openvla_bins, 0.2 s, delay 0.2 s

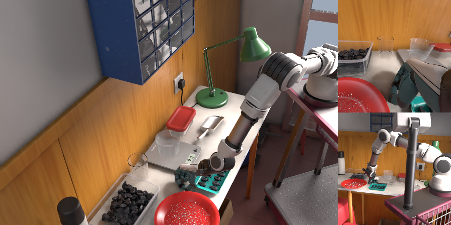R 45 298 1481, -34 87 36, -58 -50 65, 6, tips 18 31 106, 18 61 107, 6 43 72, -10 40 64. Camera 1154, -6 -78 -62

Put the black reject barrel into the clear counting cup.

126 114 120 128 128 128 11 128 128 128 128 128 128 128 128 128 128 129 128
